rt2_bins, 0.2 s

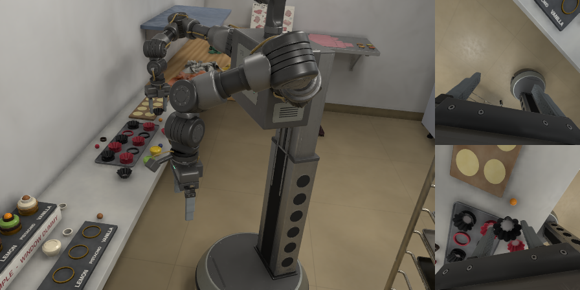R 382 -424 933, -1 0 -100, -99 -17 1, 55. L 474 441 1046, 0 0 -100, 0 -100 0, 110. Base. Camera 673 1217 1644, -30 -83 -47, -95 31 6

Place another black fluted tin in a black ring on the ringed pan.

0 152 157 127 128 128 128 149 128 128 128 128 128 128 0 128 128 128
